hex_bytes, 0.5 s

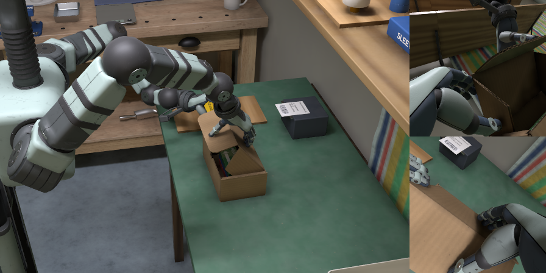R 65 830 1137, -32 92 20, 94 29 19, 81, tips 12 -9 104, 17 87 104, 3 87 105, -10 88 102. L 48 857 1259, 69 43 -59, -43 89 15, 55, tips 12 -7 105, 17 -75 105, 4 -73 106, -11 -73 102. Base. Camera 1835, 0 59 81, 100 0 0

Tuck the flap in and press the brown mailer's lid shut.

7D484E8985958077540838007ED7FB7FA74C80B8008008008008008007D47F07DB8008008005F480080080080683B800800800800800800800800800800
